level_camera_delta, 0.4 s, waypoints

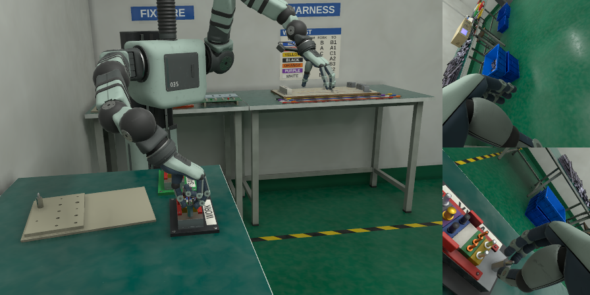R -76 352 807, -1 100 -1, 100 1 8, 14, tips 13 26 104, 20 53 105, 5 53 105, -8 34 55. L 310 180 1357, 0 100 0, -66 0 75, 81, tips 13 10 103, 18 -89 104, 3 -89 105, -11 -90 102. Base. Camera 416, -1 27 96, 100 3 0

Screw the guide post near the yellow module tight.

R499505499501485499496t500503500i500497500m500497500r500500500 L500500500 B500500500
